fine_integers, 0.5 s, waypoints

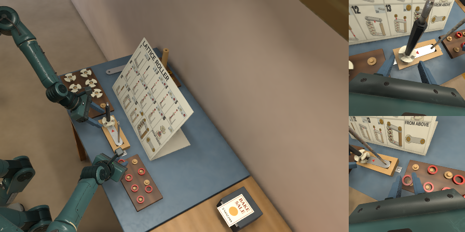R 532 -237 63, 62 35 -70, 49 -87 0, 27. L 538 -16 61, 61 -35 -71, -50 -86 0, 63. Base. Camera 310 -730 1131, 39 45 -81, 85 -50 13
53159,-23701,6322,-26400,-6967,-10972,2685,53838,-1566,6117,26402,-7128,10950,6250,0,0,0

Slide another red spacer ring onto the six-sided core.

51584,-16793,15007,-26395,-6973,-10950,0,51385,-2398,14248,25233,-9186,10391,6250,-4,3,0
